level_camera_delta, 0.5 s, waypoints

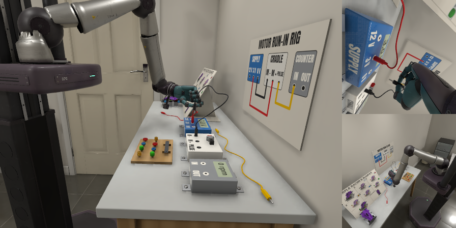R 105 183 747, 23 24 -94, 97 -1 24, 0, tips 18 36 106, 19 55 109, 7 45 64, -10 42 57, -22 42 51. Base. Camera 315, 0 28 96, 100 -1 0

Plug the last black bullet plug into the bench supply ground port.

R501503497499500500500t502519488i504480485m500501499r500501499l500500499
